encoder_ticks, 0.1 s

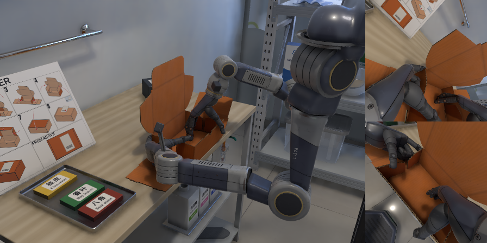R joints 23 34 -58 93 30 -90 25, 447 -38 798, -34 3 -94, 89 34 -31, 96, tips 15 -9 123, 21 106 124, 4 106 126, -12 107 122, -28 103 103. L joints 52 10 -43 78 82 -60 15, 515 101 821, 6 -99 -10, -95 -9 30, 91, tips 16 28 116, 26 -115 120, 5 -40 64, -10 -37 58, -22 -37 55. Torso joints 542. Base. Camera -22 970 1372, 44 -79 -43, -87 -50 2
2307,2440,1384,3104,2394,1029,2332,96,15,-9,123,21,106,124,4,106,126,-12,107,122,-28,103,103,2639,2165,1557,2938,2981,1366,2216,91,16,28,116,26,-115,120,5,-40,64,-10,-37,58,-22,-37,55,542,0,0,2048

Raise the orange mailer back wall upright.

2300,2445,1387,3083,2407,1027,2328,96,15,-8,123,21,106,124,3,121,123,-12,107,122,-28,105,103,2635,2147,1564,2911,3025,1381,2144,89,16,28,116,25,-113,122,5,-40,64,-10,-37,58,-22,-38,55,541,0,0,2048
